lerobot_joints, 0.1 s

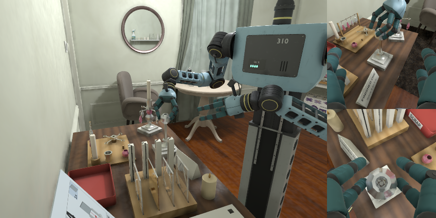R joints -46 20 43 135 75 -73 40, 318 -347 977, 55 39 -73, 58 -82 0, 43, tips 19 -30 131, 19 29 131, -19 30 131, -19 -30 131. L joints 8 23 -51 130 -131 52 -116, 285 -132 1054, 8 -92 -37, -100 -9 0, 112, tips 19 66 131, 19 -66 131, -19 -66 131, -19 66 131. Torso joints 799. Base. Camera 926 262 1306, -66 -68 -32, -71 70 0
{"right_j1.pos": -45.9, "right_j2.pos": 20.1, "right_j3.pos": 43.0, "right_j4.pos": 134.8, "right_j5.pos": 74.5, "right_j6.pos": -72.7, "right_j7.pos": 40.5, "right_grip.pos": 38, "right_thumb_x.pos": 18.6, "right_thumb_y.pos": -29.5, "right_thumb_z.pos": 131.0, "right_index_x.pos": 18.6, "right_index_y.pos": 29.2, "right_index_z.pos": 130.8, "right_middle_x.pos": -18.6, "right_middle_y.pos": 30.1, "right_middle_z.pos": 130.7, "right_ring_x.pos": -18.6, "right_ring_y.pos": -29.9, "right_ring_z.pos": 130.7, "left_j1.pos": 7.6, "left_j2.pos": 22.6, "left_j3.pos": -51.4, "left_j4.pos": 130.1, "left_j5.pos": -130.6, "left_j6.pos": 51.8, "left_j7.pos": -116.4, "left_grip.pos": 100, "left_thumb_x.pos": 18.6, "left_thumb_y.pos": 66.1, "left_thumb_z.pos": 131.1, "left_index_x.pos": 18.6, "left_index_y.pos": -66.1, "left_index_z.pos": 131.0, "left_middle_x.pos": -18.6, "left_middle_y.pos": -66.1, "left_middle_z.pos": 131.0, "left_ring_x.pos": -18.6, "left_ring_y.pos": 66.1, "left_ring_z.pos": 131.0, "t1.pos": 799.0, "forward.pos": 0.0, "left.pos": 0.0, "turn_left.pos": 0.0}

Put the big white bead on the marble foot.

{"right_j1.pos": -45.5, "right_j2.pos": 18.6, "right_j3.pos": 38.8, "right_j4.pos": 130.4, "right_j5.pos": 72.1, "right_j6.pos": -69.3, "right_j7.pos": 36.1, "right_grip.pos": 38, "right_thumb_x.pos": 18.6, "right_thumb_y.pos": -29.7, "right_thumb_z.pos": 130.4, "right_index_x.pos": 18.6, "right_index_y.pos": 29.3, "right_index_z.pos": 130.6, "right_middle_x.pos": -18.6, "right_middle_y.pos": 23.3, "right_middle_z.pos": 129.2, "right_ring_x.pos": -18.6, "right_ring_y.pos": -23.1, "right_ring_z.pos": 129.2, "left_j1.pos": 7.6, "left_j2.pos": 22.6, "left_j3.pos": -51.4, "left_j4.pos": 130.0, "left_j5.pos": -130.6, "left_j6.pos": 51.8, "left_j7.pos": -116.5, "left_grip.pos": 100, "left_thumb_x.pos": 18.6, "left_thumb_y.pos": 66.1, "left_thumb_z.pos": 131.0, "left_index_x.pos": 18.6, "left_index_y.pos": -66.2, "left_index_z.pos": 131.0, "left_middle_x.pos": -18.6, "left_middle_y.pos": -66.2, "left_middle_z.pos": 131.0, "left_ring_x.pos": -18.6, "left_ring_y.pos": 66.2, "left_ring_z.pos": 131.0, "t1.pos": 799.0, "forward.pos": 0.0, "left.pos": 0.0, "turn_left.pos": 0.0}
